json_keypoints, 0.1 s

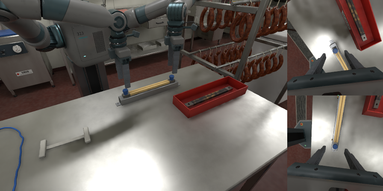R 519 -23 126, 0 1 -100, 99 -17 0, 80. L 565 243 126, 0 0 -100, 87 -50 0, 80. Base. Camera 1088 -313 506, -66 46 -60, 60 80 -4
{"right": {"points": [518.3, -24.0, 246.0, 469.1, -14.7, 125.9, 568.1, -32.0, 126.1]}, "left": {"points": [565.0, 242.8, 245.7, 608.7, 217.6, 125.9, 522.2, 267.5, 125.5]}, "base": [0.0, 0.0, 0.000]}

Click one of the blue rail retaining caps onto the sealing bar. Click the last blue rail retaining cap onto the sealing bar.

{"right": {"points": [518.5, -23.1, 277.5, 469.0, -14.1, 157.6, 568.0, -31.4, 157.5]}, "left": {"points": [565.7, 242.6, 276.5, 609.2, 217.4, 156.6, 522.7, 267.3, 156.3]}, "base": [0.0, -0.1, 0.000]}
